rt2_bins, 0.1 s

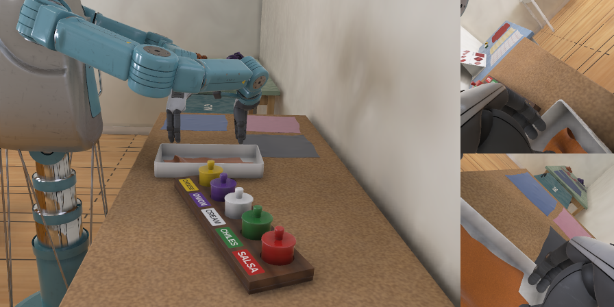R 538 -183 98, 0 0 -100, 20 98 0, 28, tips 15 25 124, 21 68 126, 4 69 126. L 355 -148 98, 0 0 -100, 21 98 0, 28, tips 15 -26 124, 21 -69 125, 4 -69 125. Base. Camera 228 -1358 458, 22 92 -32, 97 -22 3

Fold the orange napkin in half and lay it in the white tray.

0 127 133 123 128 128 128 179 128 128 128 128 128 128 128 128 128 127 131 123 128 128 128 180 128 128 128 128 128 128 128 128 128 128 128 128
